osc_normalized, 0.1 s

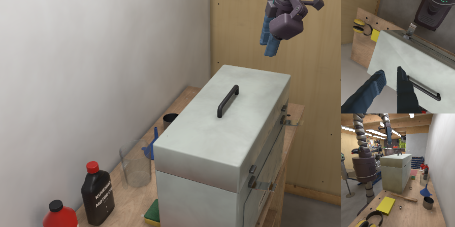R 428 -2 543, 23 -21 -95, -53 79 -30, 31. Camera 173 1185 1061, 39 -76 -52, -90 -43 -5

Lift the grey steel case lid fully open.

[0.027, 0.094, -0.039, -0.068, -0.059, 0.151, 0.47]
